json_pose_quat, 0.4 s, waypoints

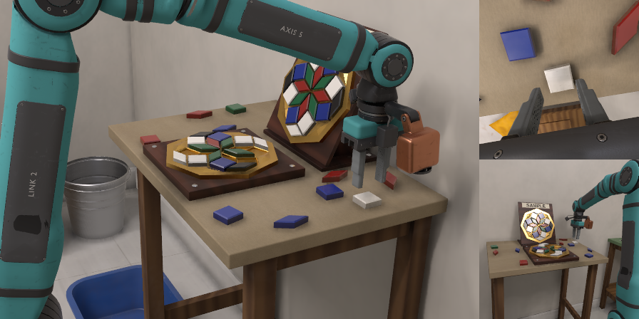R 690 -115 54, 0 1 -100, 100 1 0, 43. Camera -67 -995 579, 44 80 -40, 88 -48 1
{"arm": {"position": [0.690, -0.115, 0.054], "rotation": [0.004, -0.703, -0.711, -0.001], "gripper": 0.043}}

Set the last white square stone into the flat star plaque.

{"arm": {"position": [0.692, -0.114, 0.021], "rotation": [0.003, -0.704, -0.710, -0.001]}}
